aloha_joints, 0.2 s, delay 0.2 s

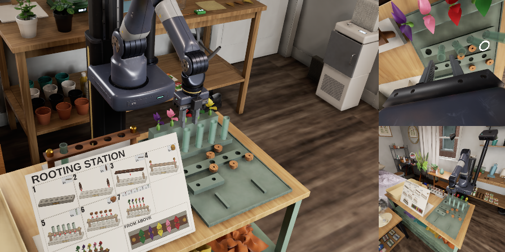R joints -1 33 88 0 59 1, 506 8 150, -1 0 -100, -1 100 0, 39. Torso joints 477. Base. Camera 1536 -715 1019, -67 47 -58, 53 85 8
[-0.017, 0.580, 1.533, 0.000, 1.033, 0.012, 0.35, 0.477, 0.000, 0.000, 0.000]

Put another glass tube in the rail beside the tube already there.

[-0.016, 0.587, 1.539, 0.003, 1.019, 0.009, 0.35, 0.477, 0.000, 0.000, 0.000]
